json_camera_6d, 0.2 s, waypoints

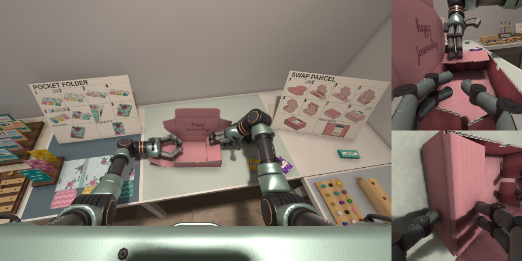R 102 65 786, -59 45 67, -81 -33 -49, 50, tips 0 -33 145, 12 33 146, -12 35 146. L -75 70 764, 99 -4 14, 10 91 -41, 10, tips 0 14 146, 12 -13 147, -12 -13 146. Base. Head 0 56. Camera 1546, 0 -56 -83
{"right": {"position": [0.102, 0.065, 0.786], "rotation": [0.001, 0.829, -0.559, -0.807, -0.330, -0.491], "gripper": 0.050, "thumb": [0.000, -0.033, 0.145], "index": [0.012, 0.033, 0.146], "middle": [-0.012, 0.035, 0.146]}, "left": {"position": [-0.075, 0.070, 0.764], "rotation": [0.112, -0.422, -0.899, 0.099, 0.905, -0.413], "gripper": 0.010, "thumb": [0.000, 0.014, 0.146], "index": [0.012, -0.013, 0.147], "middle": [-0.012, -0.013, 0.146]}, "base": [0.000, 0.000, 0.000], "head": [0.001, 0.979]}

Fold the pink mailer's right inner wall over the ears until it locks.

{"right": {"position": [0.102, 0.071, 0.798], "rotation": [0.001, 0.829, -0.559, -0.837, -0.306, -0.454], "gripper": 0.041, "thumb": [0.000, -0.028, 0.144], "index": [0.012, 0.030, 0.146], "middle": [-0.012, 0.032, 0.146]}, "left": {"position": [-0.074, 0.075, 0.768], "rotation": [0.101, -0.428, -0.898, 0.103, 0.903, -0.418], "gripper": 0.013, "thumb": [0.000, 0.016, 0.146], "index": [0.012, -0.014, 0.147], "middle": [-0.012, -0.013, 0.146]}, "base": [0.000, 0.000, 0.000], "head": [0.001, 0.979]}
